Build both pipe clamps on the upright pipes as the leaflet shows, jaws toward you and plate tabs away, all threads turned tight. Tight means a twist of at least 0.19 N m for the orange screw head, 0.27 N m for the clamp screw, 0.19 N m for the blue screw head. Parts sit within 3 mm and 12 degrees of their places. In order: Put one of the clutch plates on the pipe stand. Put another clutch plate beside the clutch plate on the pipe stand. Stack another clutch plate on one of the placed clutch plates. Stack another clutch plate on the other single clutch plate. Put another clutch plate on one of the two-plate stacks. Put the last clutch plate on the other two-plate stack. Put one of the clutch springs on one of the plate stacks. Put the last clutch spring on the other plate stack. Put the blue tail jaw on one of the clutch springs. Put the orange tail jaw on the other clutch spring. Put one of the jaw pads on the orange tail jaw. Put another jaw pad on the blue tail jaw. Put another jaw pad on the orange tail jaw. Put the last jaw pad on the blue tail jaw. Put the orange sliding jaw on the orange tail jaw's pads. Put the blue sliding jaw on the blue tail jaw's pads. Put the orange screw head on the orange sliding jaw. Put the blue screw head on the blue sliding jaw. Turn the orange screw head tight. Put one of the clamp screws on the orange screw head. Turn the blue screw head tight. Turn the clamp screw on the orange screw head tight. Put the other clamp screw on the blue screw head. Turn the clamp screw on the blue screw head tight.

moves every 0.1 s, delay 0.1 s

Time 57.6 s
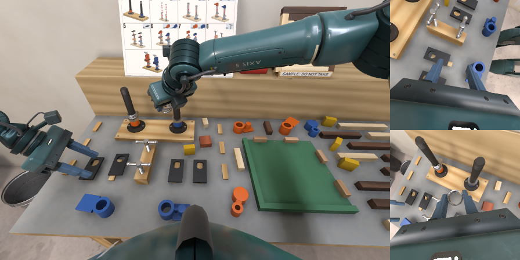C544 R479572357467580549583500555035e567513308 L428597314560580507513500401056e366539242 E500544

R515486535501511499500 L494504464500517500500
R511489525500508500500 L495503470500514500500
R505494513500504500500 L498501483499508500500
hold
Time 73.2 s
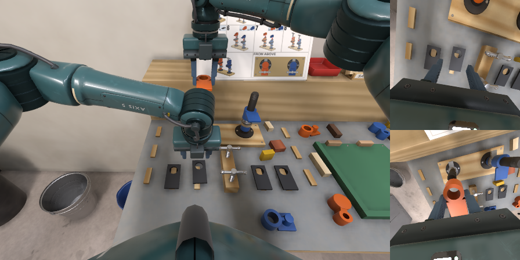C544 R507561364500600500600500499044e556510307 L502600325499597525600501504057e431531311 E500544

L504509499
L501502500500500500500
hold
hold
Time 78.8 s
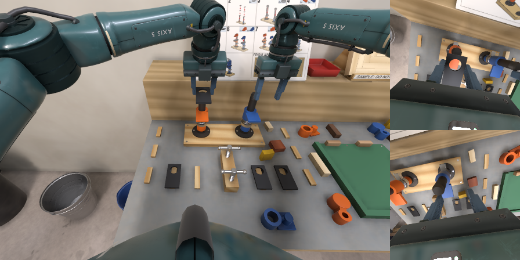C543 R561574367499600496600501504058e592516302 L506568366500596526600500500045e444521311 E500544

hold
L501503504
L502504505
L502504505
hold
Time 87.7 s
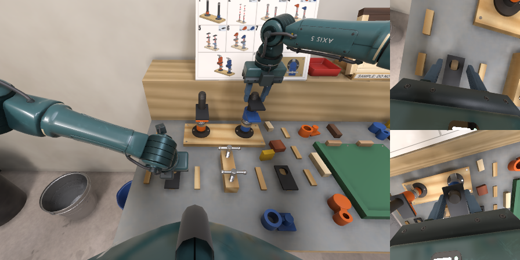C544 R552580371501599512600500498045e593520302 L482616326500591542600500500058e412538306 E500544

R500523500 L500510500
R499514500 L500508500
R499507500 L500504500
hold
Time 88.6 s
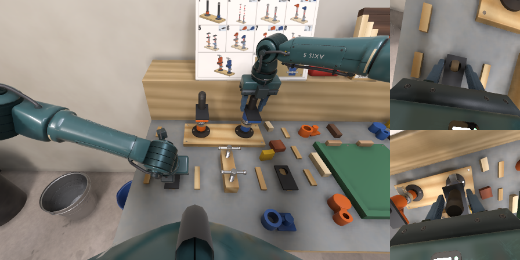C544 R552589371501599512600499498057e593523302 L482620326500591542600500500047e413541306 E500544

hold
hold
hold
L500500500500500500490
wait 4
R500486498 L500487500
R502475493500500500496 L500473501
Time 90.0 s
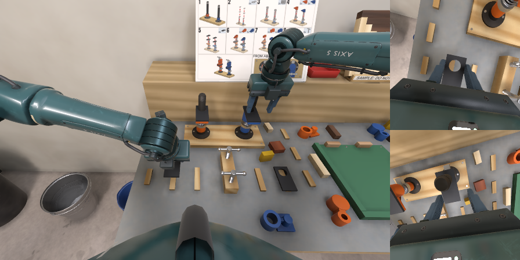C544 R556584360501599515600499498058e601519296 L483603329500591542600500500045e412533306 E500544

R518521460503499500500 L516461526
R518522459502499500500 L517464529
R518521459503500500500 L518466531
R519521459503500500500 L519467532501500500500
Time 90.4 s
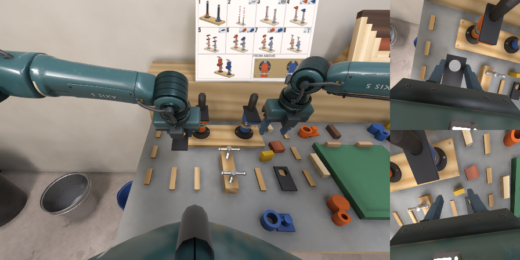C544 R565595340501598521600499498058e620524280 L491585343500591542600500500045e419523307 E500544

R519521459503499500500 L520468533
R517520461503499500500 L520470533
R514517468502500500500 L520472535
R511512477501500500500 L520477535
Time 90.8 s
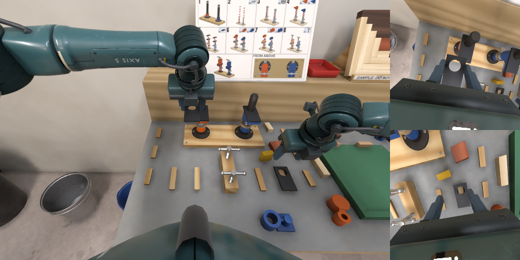C544 R572602325501597525600499499058e628529268 L499573355500591542600500500045e427520309 E500544

R506507487 L518489530
R502503496500500500500 L513500523
L506504513
hold
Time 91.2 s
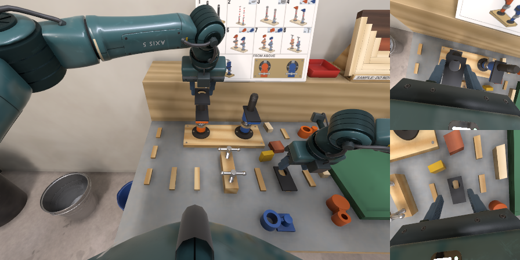C544 R574605320501597526600500499058e631533261 L505569367500591542600500500045e439520310 E500544

L500500500
hold
R500500501 L500501501
R500504503 L500502505
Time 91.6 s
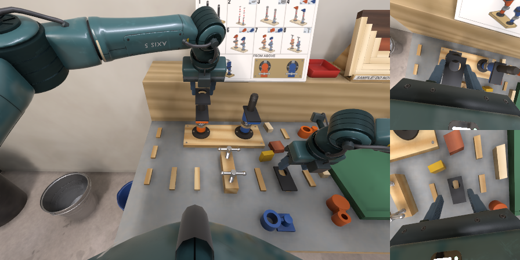C544 R574605320501597526600499499058e631533261 L506569367500591542600500500045e439520310 E500544

R501509505 L500503510
R502514506 L501503512
R501516507 L501503510
R501514506500500501500 L501506505
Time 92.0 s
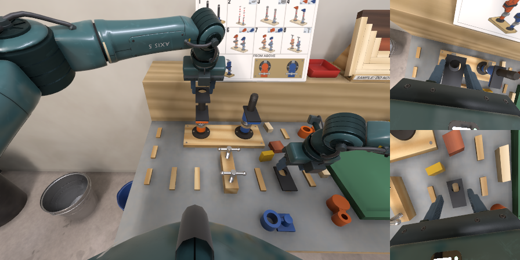C544 R575610323501597526600499499058e630534264 L506570372500591542600500500045e442522311 E500544

R501512504 L500508502
R500510502 L500509500
R500510501 L500510500
R500509501 L500513500
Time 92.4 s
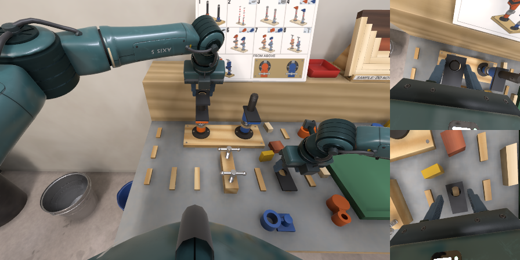C544 R575615324500597526600500499058e629535266 L506574372500591542600500500045e442524311 E500544

R500509500 L500517500
R500510500 L499522500
R500510500 L499525500
R500509500 L500521500
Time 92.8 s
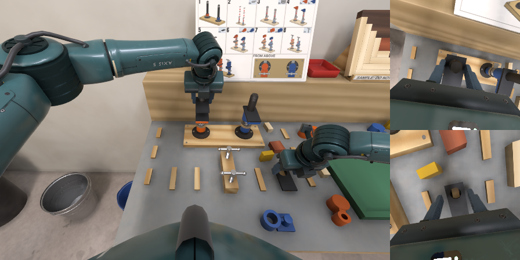C544 R575620324500597526600500499058e629536267 L506584372500591542600500500045e442528312 E500544

R500508500 L501514500
L500507500
hold
hold
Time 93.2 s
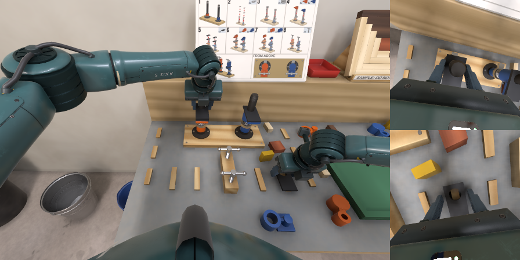C544 R575622324500597526600500499058e628537268 L506588372500591542600500500045e442530312 E500544

R500500501500500500479 L500500499500500500517
hold
R500500500 L500500500
hold
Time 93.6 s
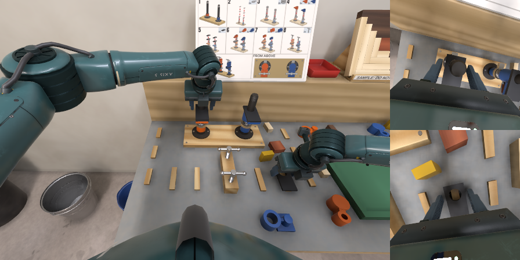C544 R575622324500597526600500499058e628537268 L506588372500591542600500500062e442530312 E500544

hold
hold
hold
hold
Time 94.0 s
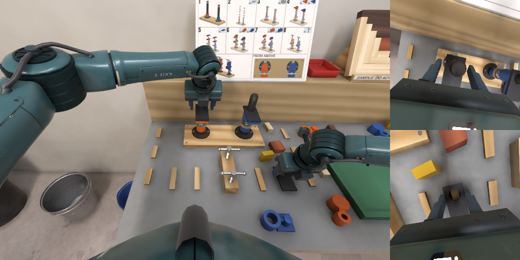C544 R575622324500597526600500499045e628537268 L506588372500591542600500500062e442530312 E500544

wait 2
R500485500 L499487494
R499469502 L497476486500501500494
R496459508 L487476475501502500500
R492456517 L475484468501503500500
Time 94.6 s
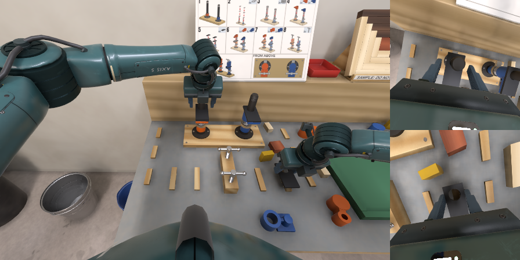C544 R575615324500597526600500499045e629535266 L505582369500591542600500500060e439527312 E500544

R488456525 L467492466501504499500
R486458530e486480523 L463499465501505500500
R485460532 L462502464500506500500
R484460532 L462503465500505500500
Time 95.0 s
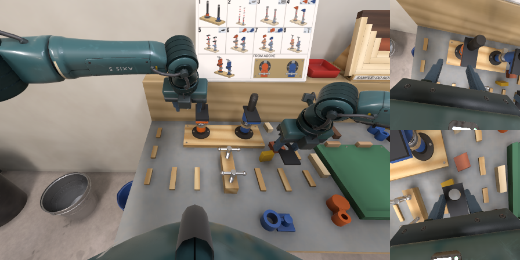C544 R570594336500597525600500499045e624526274 L490578353504589545600500492056e415523305 E500544

R484461533 L460503467501505500500
R484462534 L458503469501506500500e453501471
R483465536 L456503473501506500500e453502466
R482470537 L455503477501506500500
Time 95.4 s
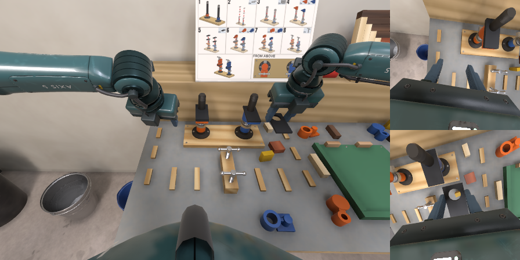C544 R562577351500597525600501499045e614519285 L473579339508588546599500484056e394524293 E500544

R484482534 L453503481501507500500
R487493527 L451503486501507500500
R493498515 L450503491501507500500
L452503493501506500500
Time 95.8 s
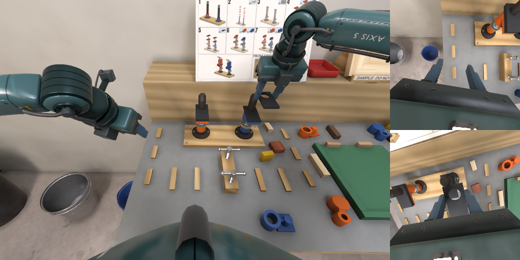C544 R557570363500597525600500499045e605517293 L455580331512587547597500475056e379528277 E500544

L459502495501505500500
L470501497501504500500
L484501499
L495501500500501500500
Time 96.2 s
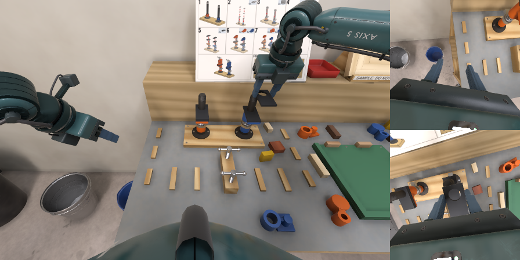C544 R556570365500597526600500499045e605517293 L436581329517587547594500467056e369534256 E500544

L500500500
hold
R499500501
R496502507
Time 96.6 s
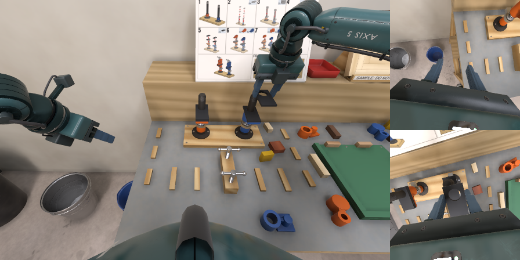C544 R556570365500597526600500499045e604517293 L436581329517587547594500466056e369534255 E500544

R493503512500501499500
R491503514
R492503512
R495505507500501500500
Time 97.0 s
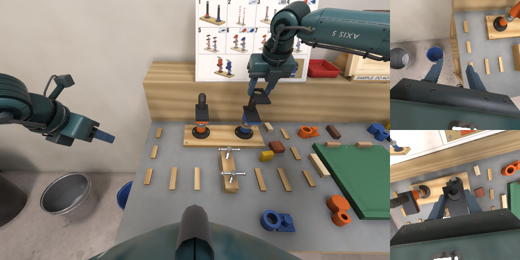C544 R553571370501597526600499498045e600518297 L436581329517587547594500466056e369534256 E500544

R499508502
R501509500
R500510500e500501500
R500513500e500502500
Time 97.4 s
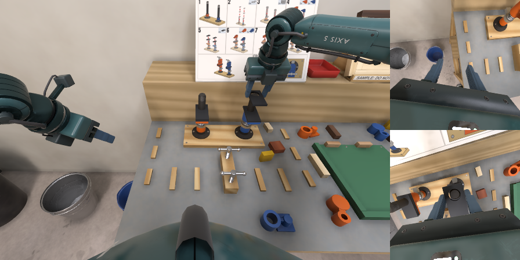C544 R552575371501597526600499497045e598519298 L436581329517587547594500466056e369534256 E500544

R500517500 L500500500
R500523500
R500525500
R500521500
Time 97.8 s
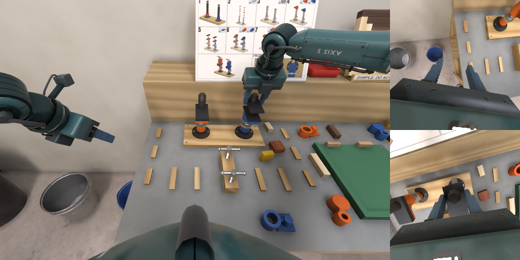C544 R552584371501597526600499497045e599522299 L436581329517587547594500466056e369534256 E500544

R500514500500500500517
R500507499
hold
R500500500
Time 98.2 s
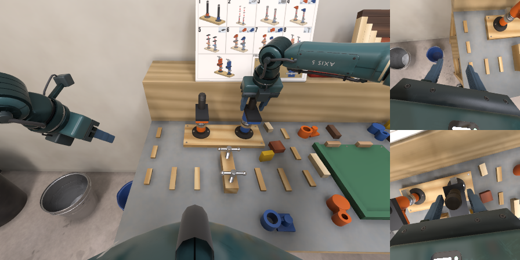C544 R552588371501597526600499497062e599524299 L436581329517587547594500466056e369534256 E500544

hold
hold
R500486496500499500500
R502474489501498500494
R509476474501495500500
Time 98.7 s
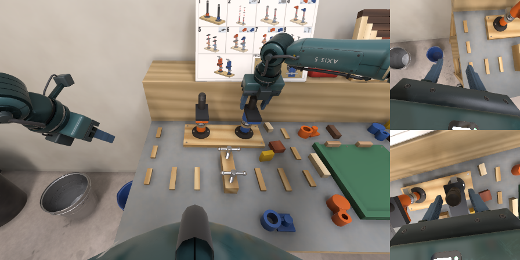C544 R553582369501596526600499499057e601521297 L436581329517587547594500466056e369534256 E500544

R516488461501492500500
R520500456501489500500e538500466
R523508457501487501500e538505462
R526513467501485501500
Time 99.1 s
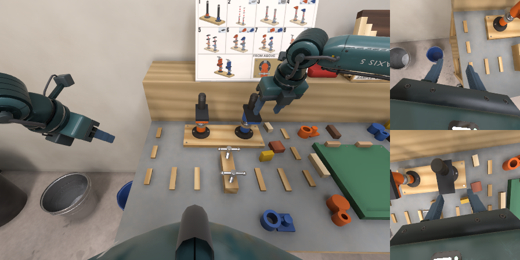C544 R559580353497596528599499512056e612521288 L436581329517587547594500466056e369534256 E500544

R529515480502483501500
R531516494502482501500
R531516503501482501500
R531516512501482501500
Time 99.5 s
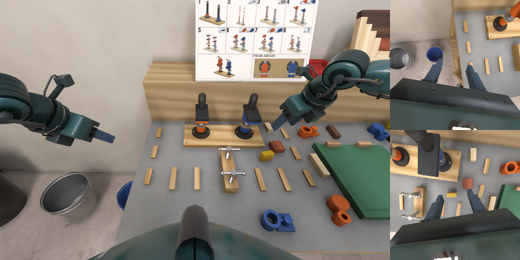C544 R574588347487595529592501540056e626528271 L436581329517587547594500466056e369534256 E500544

R531516517502482502500
R530515521502482502500
R530515524502481501500
R530515526502481501500
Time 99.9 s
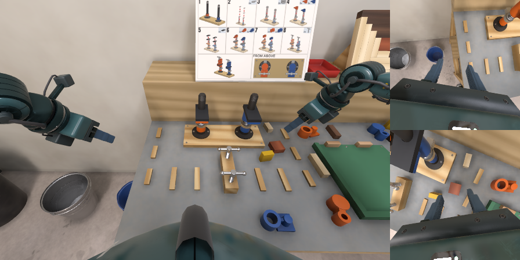C544 R586593354478594527580501560056e627532270 L436581329517587547594500466056e369534256 E500544

R530515526502482502500
R530515527503482502500
R530515526503482501500
R526513522502484501500
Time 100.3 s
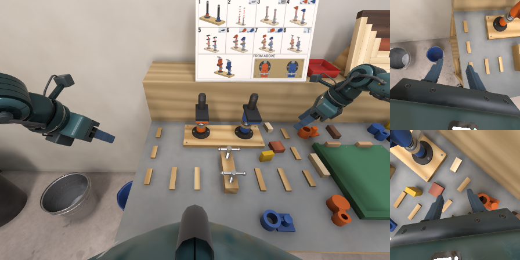C544 R599600366468592523560501580056e622536278 L436581329517587547594500466056e369534256 E500544

R521510518502488501500
R512505510501493500500
R505502503
hold
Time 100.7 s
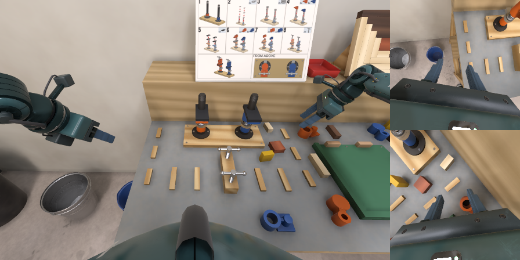C544 R606604372464591519547500588056e614541288 L436581329517587547594500466056e369534256 E500544

hold
B500497500
B499491500
B498483501
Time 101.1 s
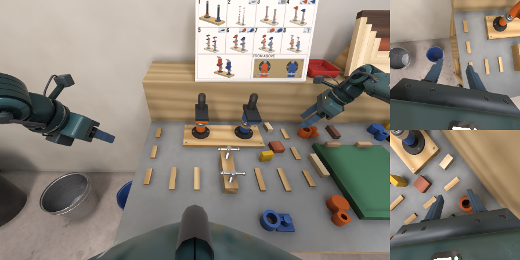C544 R607604372465592519547500588056e615541288 L436581329517587547594500466056e369534256 E500544

B498477501
B498474501
B498475501
B498481501
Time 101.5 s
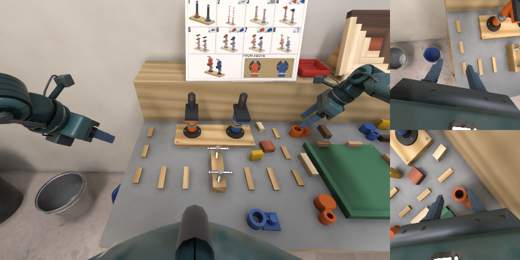C544 R607604372464591519548500588056e613541288 L436581329517587547594500466056e367534256 E500544

B499491501
hold
hold
hold
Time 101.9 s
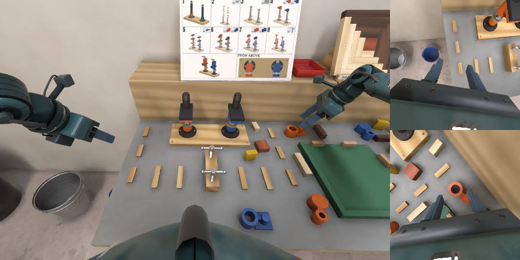C544 R607604372465591519547500588056e615541288 L436581329517587547594500466056e369534256 E500544

hold
hold
hold
R501500498
R503500497
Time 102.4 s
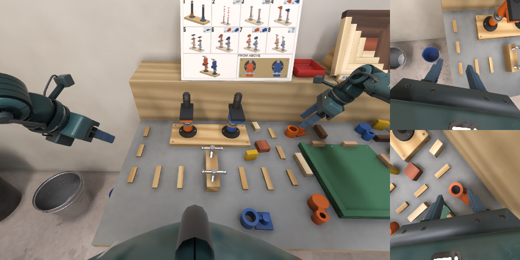C544 R607604372464591519547500588056e614541288 L436581329517587547594500466056e369534256 E500544

hold
hold
hold
R495509503500502500500
R489519507500503501500
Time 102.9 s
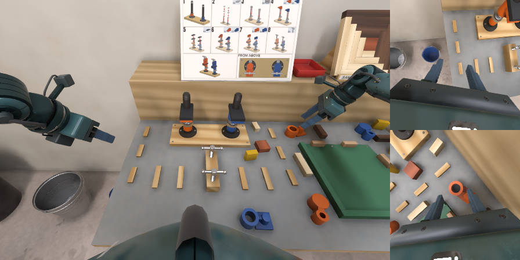C544 R607604371465591520548500588056e615542288 L436581329517587547594500466056e369534256 E500544

R489522507
R493520505500501500500
R496518503
R498517501500501500500
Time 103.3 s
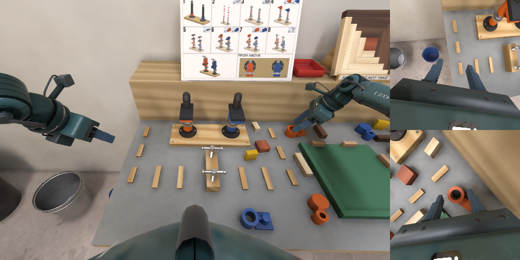C544 R603612374464591520550500587056e612545290 L436581329517587547594500466056e369534256 E500544

R500517500
R500515500
R500509500
R500503500
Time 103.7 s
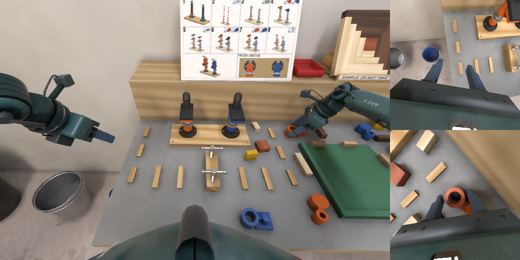C544 R603620374465591520551500586056e610550291 L436581329517587547594500466056e369534256 E500544

hold
R500500500500500500478
hold
hold
hold
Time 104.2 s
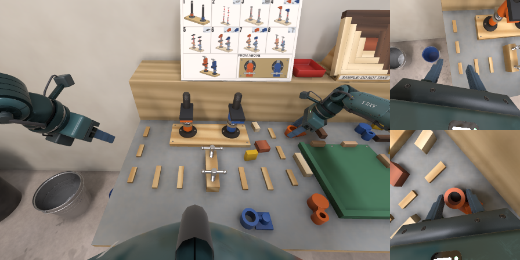C544 R603620374465591521551500586043e610550291 L436581329517587547594500466056e369534256 E500544

hold
hold
hold
hold
R500486500
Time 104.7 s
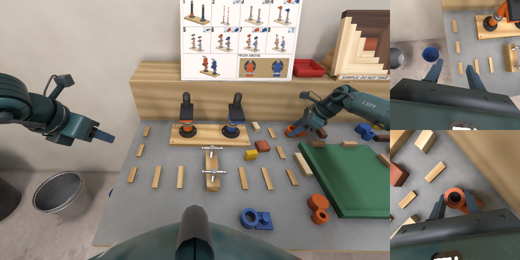C544 R603620374465591521551500586042e610550291 L436581329517587547594500466056e369534256 E500544

R498470500
R490457501500505500500
R480454499500510499500
R471457499501514499500
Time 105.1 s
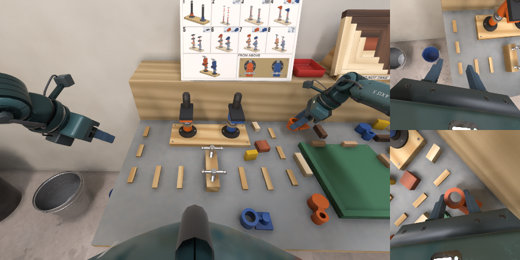C544 R600607374466591522555501583042e613544289 L436581329517587547594500466056e369534256 E500544

R464461499501516500500
R461464499500517500500e503476495
R462464499500518500500e499474498
R462464499500518500500
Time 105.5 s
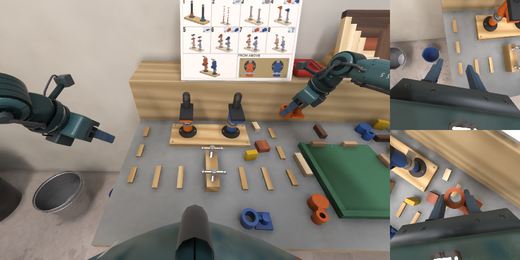C544 R584591373473591530574500567042e617533285 L436581329517587547594500466056e369534255 E500544

R462465499500518500500
R462466499500519500500
R462468499500519500500
R462471498501518500500
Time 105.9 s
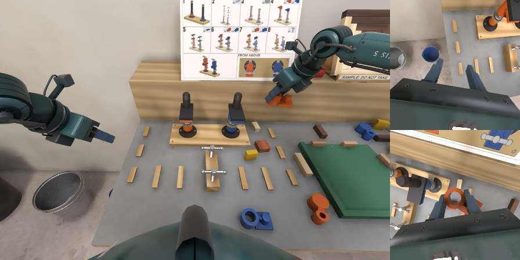C544 R567576373482591536590500544042e614523287 L436581329517587547594500466056e369534256 E500544

R462474498501518500500
R462478498500518500500
R462481498500519500500e471479515
R462484498500519500500e468479514
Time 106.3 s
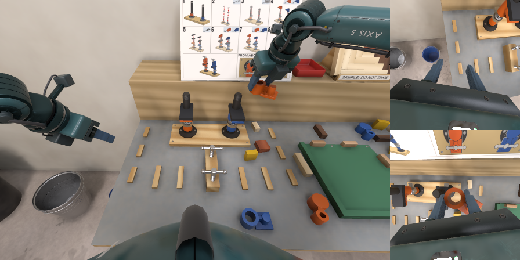C544 R548565372494591540599500515042e601513294 L436581329517587547594500466056e369534255 E500544

R463486497500518500500e466483514
R462490497500518500500e463486514
R462493498500518500500e461488513
R462496497500518500500
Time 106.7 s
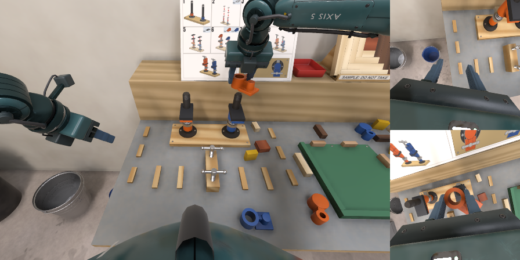C544 R531561371505591540599500487042e585506300 L436581329517587547594500466056e369534256 E500544

R463498497501518500500
R462502496501518500500
R462504496500518500500
R462505496500518500500
